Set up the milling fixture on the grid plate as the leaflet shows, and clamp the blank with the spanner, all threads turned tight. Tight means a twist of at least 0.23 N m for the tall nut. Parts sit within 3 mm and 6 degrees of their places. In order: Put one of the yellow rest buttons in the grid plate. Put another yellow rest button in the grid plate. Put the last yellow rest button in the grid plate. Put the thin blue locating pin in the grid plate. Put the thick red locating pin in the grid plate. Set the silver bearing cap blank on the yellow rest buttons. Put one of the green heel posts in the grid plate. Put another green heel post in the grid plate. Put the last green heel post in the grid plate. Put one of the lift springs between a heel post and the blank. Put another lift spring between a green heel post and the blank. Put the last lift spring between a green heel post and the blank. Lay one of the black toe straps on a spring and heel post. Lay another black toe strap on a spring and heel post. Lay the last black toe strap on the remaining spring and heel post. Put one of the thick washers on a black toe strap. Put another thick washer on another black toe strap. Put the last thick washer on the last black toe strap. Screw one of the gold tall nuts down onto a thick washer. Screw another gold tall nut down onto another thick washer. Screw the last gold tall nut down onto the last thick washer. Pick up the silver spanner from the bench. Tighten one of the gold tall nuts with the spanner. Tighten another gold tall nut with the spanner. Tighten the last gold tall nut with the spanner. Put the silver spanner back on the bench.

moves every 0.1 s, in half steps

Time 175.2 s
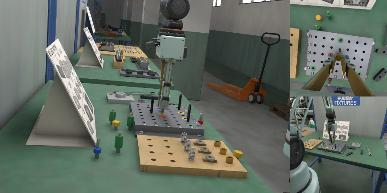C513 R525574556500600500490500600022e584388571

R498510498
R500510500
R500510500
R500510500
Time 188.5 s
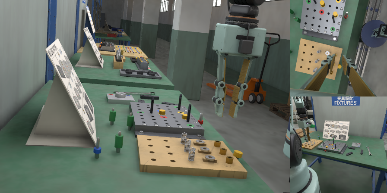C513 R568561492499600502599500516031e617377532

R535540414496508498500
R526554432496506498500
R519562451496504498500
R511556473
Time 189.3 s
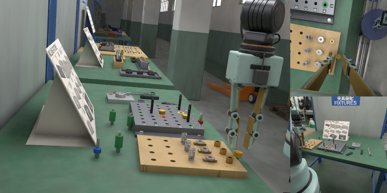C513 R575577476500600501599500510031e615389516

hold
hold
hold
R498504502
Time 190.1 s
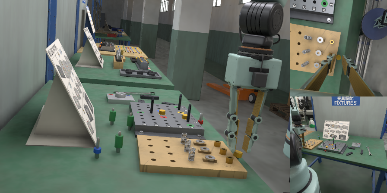C513 R575579476500600500599500510031e614390515

R500510500
R500510500
R500510500
R500508500
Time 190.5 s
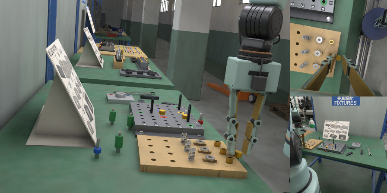C513 R575581476500600500599500510031e613392514

R500508500
R500510500
R500510500
hold
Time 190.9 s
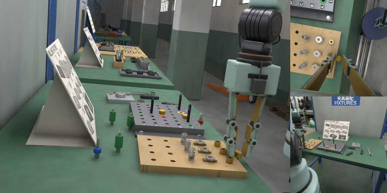C513 R575583476500600500599500510031e612393514

hold
R500502500500500500490
hold
hold
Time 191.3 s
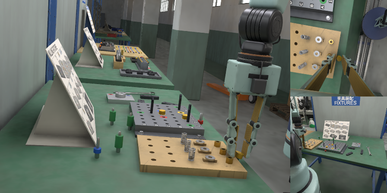C513 R575583476500600500599500510025e612393514

hold
R496502500500500500493
hold
hold
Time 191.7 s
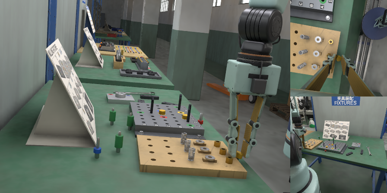C513 R575583476501600500599499510024e612393514

hold
R496478500
R496454500
R498432504500500500505
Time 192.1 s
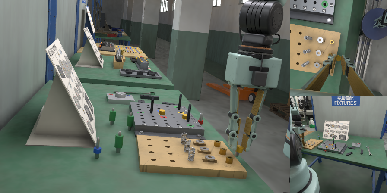C513 R575578476500600500599500510023e614390516

R497426510
R490422535
R479426559
R472444580
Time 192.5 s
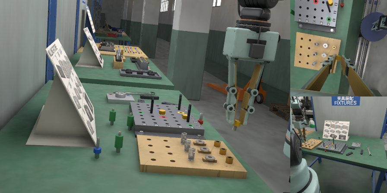C513 R572560486500600499599501510023e619378528

R469462592
R465476598
R465482600
R465488600
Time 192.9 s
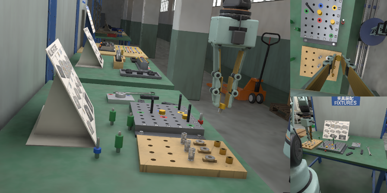C513 R565555504500600498599500510023e617372543

R465494602
R463498602
R465500602
R465502602
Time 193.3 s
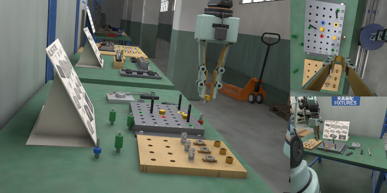C513 R558554526501600498599499510023e613369556

R465502602
R463504602
R465506602
R465508602
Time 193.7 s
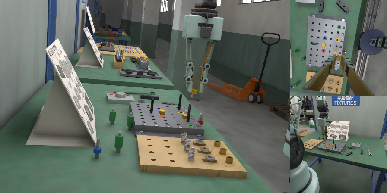C513 R550555551501600498599499510023e607369569

R465512600
R470532584
R477552563
R488566535
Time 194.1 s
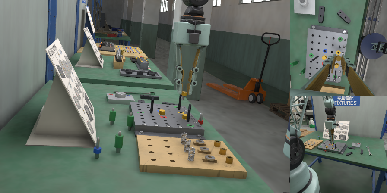C513 R544561566501600498599499510023e599373579

R497568512
R500556500
R500538498
R500518500
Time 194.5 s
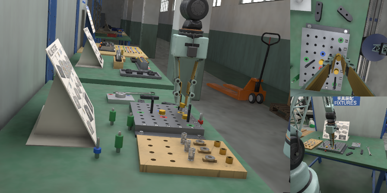C513 R544573567501600500599499510023e590380577

hold
hold
hold
R500500500500500496500
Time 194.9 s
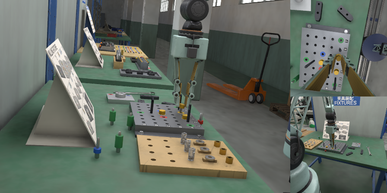C513 R544574567501600500599499510023e590381577

R498500500501500490500
R496500500501500484500
R498500500501500482500
R498502502501500484500
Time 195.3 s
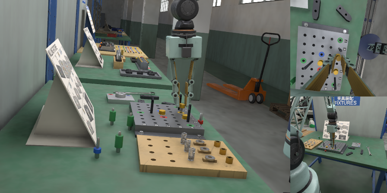C513 R543573567512599501599488510023e587384577

R498502502501500486500
R498500500501500490500
R498500500502500494500
R498500500500500496500
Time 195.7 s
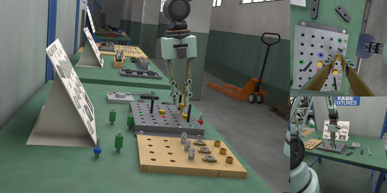C513 R543574568518598502598481510023e583387577

hold
hold
R500500500500500502500
R500500500
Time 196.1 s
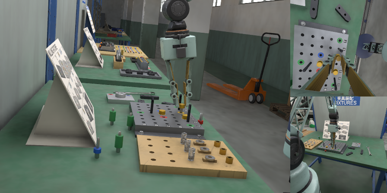C513 R543574568519598501598481510023e583387578

hold
hold
R500502500
R500504500
R500508500
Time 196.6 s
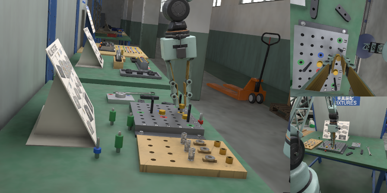C513 R543574568519598502598481510023e583388577

R500510500
R500510500
R500510500
R500510500
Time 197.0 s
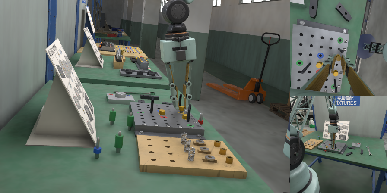C513 R543576568519598502598481510023e581389577

R500512500
R500512500
R500510500
hold
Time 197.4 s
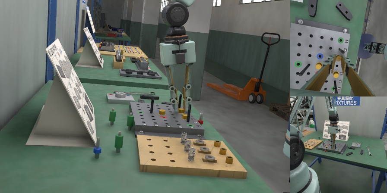C513 R543579568519598502598481510023e580391577

R500502500
hold
hold
R500502500500500500510
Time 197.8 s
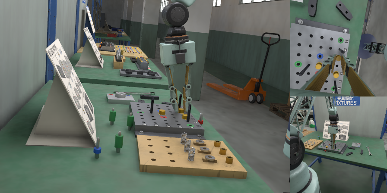C513 R543579568519598502598481510023e580391577

R500500500500500500509
hold
hold
hold
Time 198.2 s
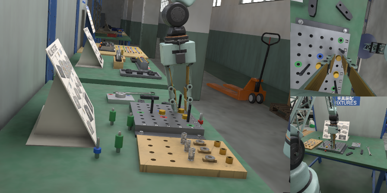C513 R543579568519598502598481510032e580391577

hold
hold
R500476500500500504500
R500450500499500510500
R502432500499500512500
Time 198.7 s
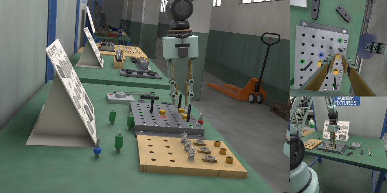C513 R543573568515599501598485510032e585386578

R496432496499500512500
R485438475499500510500
R471448451501500510500
R454468426501500510500
